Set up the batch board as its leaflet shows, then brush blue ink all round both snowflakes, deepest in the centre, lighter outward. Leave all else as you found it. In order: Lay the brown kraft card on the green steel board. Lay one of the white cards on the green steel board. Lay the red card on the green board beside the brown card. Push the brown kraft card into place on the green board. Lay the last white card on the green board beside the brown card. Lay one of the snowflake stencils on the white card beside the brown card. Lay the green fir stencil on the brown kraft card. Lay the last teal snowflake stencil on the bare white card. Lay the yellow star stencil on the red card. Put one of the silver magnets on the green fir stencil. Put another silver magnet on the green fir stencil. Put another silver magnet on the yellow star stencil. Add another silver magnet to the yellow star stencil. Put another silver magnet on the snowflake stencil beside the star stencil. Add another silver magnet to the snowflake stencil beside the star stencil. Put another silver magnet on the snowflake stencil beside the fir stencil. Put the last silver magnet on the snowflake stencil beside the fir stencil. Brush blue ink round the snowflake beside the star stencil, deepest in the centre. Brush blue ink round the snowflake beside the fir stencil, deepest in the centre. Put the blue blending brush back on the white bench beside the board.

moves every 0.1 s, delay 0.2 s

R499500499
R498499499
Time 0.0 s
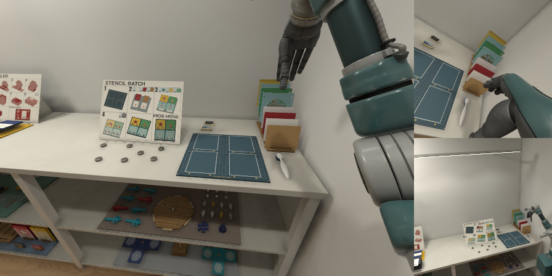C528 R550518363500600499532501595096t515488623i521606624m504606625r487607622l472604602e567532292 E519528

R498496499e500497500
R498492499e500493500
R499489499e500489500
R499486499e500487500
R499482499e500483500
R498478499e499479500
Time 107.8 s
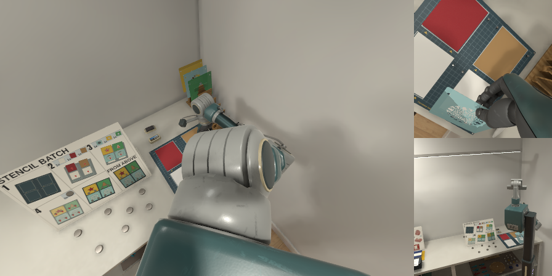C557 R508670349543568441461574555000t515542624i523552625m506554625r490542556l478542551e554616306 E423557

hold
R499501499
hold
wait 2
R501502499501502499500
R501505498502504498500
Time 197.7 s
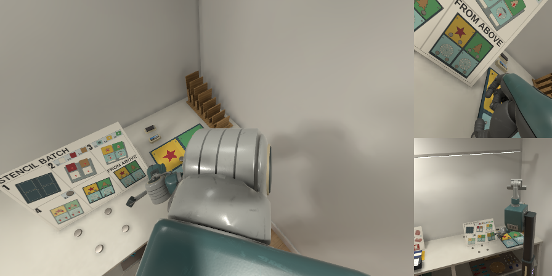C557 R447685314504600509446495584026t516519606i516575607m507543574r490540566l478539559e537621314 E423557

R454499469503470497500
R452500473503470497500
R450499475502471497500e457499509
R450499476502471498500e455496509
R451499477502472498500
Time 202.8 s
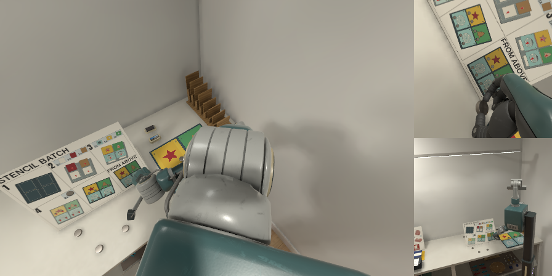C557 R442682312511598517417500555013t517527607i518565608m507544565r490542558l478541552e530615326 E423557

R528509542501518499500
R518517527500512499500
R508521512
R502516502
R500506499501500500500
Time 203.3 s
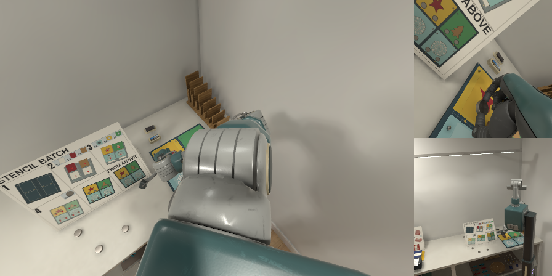C557 R457686334516598512440500580013t517527607i518565608m507544565r490542558l478541552e539608330 E423557

hold
hold
R499506499
R498512499
R499513498
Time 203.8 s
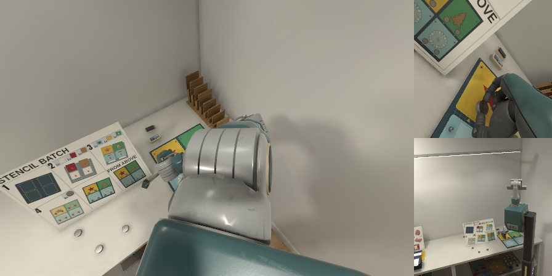C557 R458690335516598512441500581013t517527607i518565608m507544565r490542558l478541552e539609328 E423557

R500509499
R500505499
hold
hold
hold
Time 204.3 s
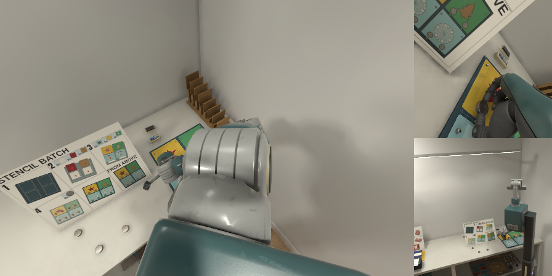C557 R457695335516598512441500581013t517527607i518565608m507544565r490542558l478541552e538612326 E423557

Rt500501499i500497499
Rt500499500i500499500
Ri500501500
Rt500498500i500502500
Rt500498500i500502500
Rt500497500i500503499
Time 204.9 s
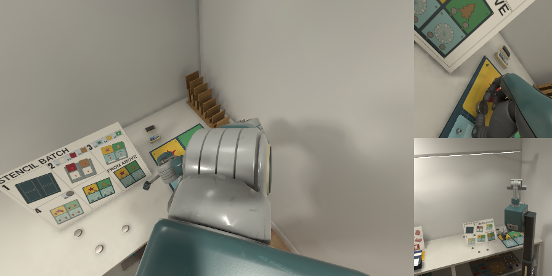C557 R457695335516598512441500581014t517526607i518566609m507544565r490542558l478541552e538612326 E423557

Rt499492500i499508499m500499504r500500502l500500502
Rt499494500m500500506r500498503
Rm500500506r500497504l501497504
Rm500500505r500498503l500499503
R501493499r500500502l500500503
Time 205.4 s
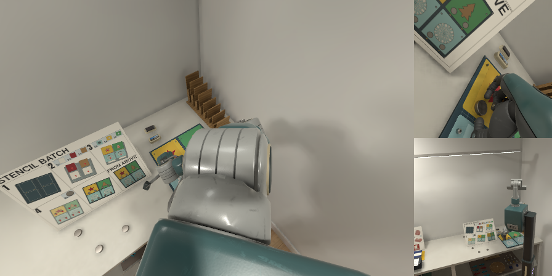C557 R457695335516598512441500581025t517519607i517574608m507544568r490541560l478541554e538612326 E423557

R501481498m500500502r500500502l500500503e502490510
R500470499500502501500r500500502l500500502e503486514
R499463500499504502500r500500502
R498456502498508503500m500500501l501500501
R497447504497512505500r500501502l501499501
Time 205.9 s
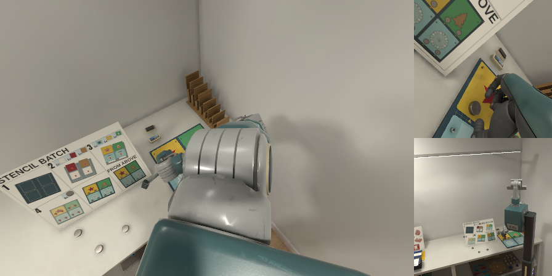C557 R457690335516598512441500581026t516518607i516575608m507544573r490539564l478540558e539609329 E423557

R496440505497515507500r500501501
R496436505497517507500e502486511
R496436505497517507500e499488510
R496440504497516507500e496493507
R497450503497513506500e495497505
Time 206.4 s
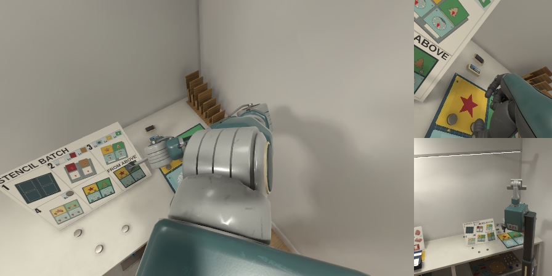C557 R456662337508600505460499592027t516518607i516575608m507544574r490540566l479539560e541602334 E423557

R498461502498510504500
R499475502499507502500
R500488500
R500497499
hold
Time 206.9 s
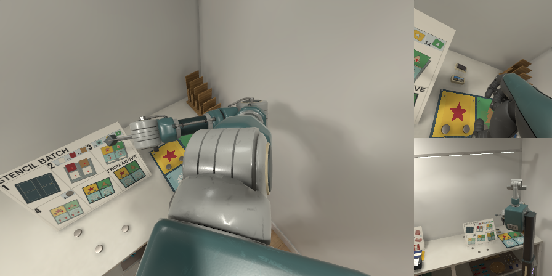C557 R454639339500600500480500598027t516518607i516575608m507544574r490540566l479539560e539600337 E423557

hold
R500500499 B502503504
B507510516
B515522534
B522533552
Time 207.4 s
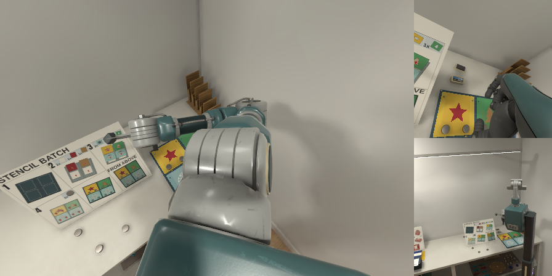C557 R454638339500600500481500598027t516518607i516575608m507544574r490540566l479539560e538600336 E423557

B528542564
B530546570
B530547570
B527543565
B522535554
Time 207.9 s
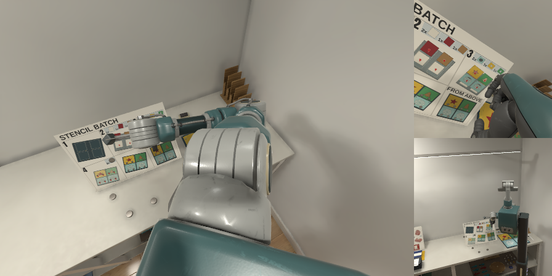C557 R454638338500600500481500598027t516518607i516575608m507544574r490540566l479539560e543601338 E423557

B516524538
B508512520
B504504505
R502500501500500501500 B505502499
B512506498
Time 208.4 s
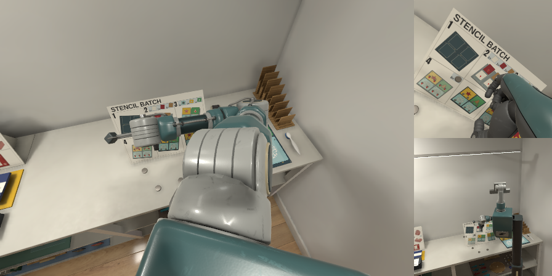C557 R455638340500600500481500598027t516518607i516575608m507544574r490540566l479539560e541600338 E423557

B520510500
B528515501
B534518501
R498500499 B539522500
B544524499
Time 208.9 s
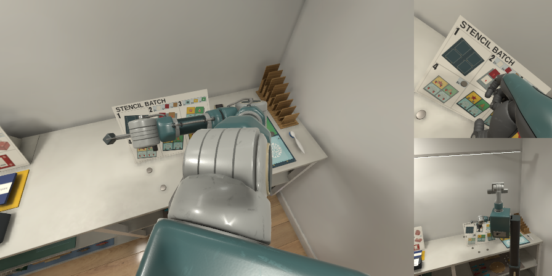C557 R453638339499600500481500598027t516518607i516575608m507544574r490540566l479539560e539601337 E423557

B549527500
B553528500
B556531500
B560532499
B563534500
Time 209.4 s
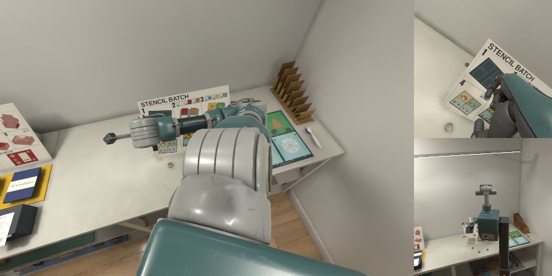C557 R454638339499600500481500598027t516518607i516575608m507544574r490540566l479539560e541601337 E423557

B565535500
B566536500
B566536499
B566536499
B566536500
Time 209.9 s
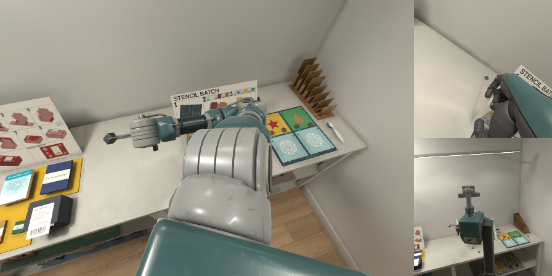C557 R454638339499600500481500598027t516518607i516575608m507544574r490540566l479539560e542600338 E423557

B565535500
B563534500
B560532499
B557530499
B553528500
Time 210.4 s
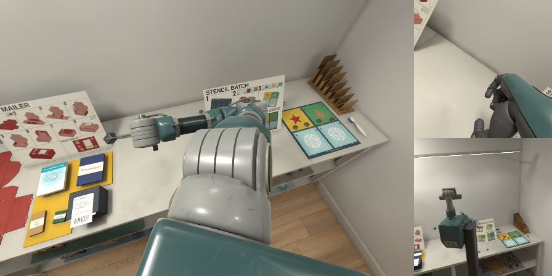C557 R454638339500600500481500598027t516518607i516575608m507544574r490540566l479539560e542600338 E423557

B548526500
B544524500
B539521499
B533518500
B526515500
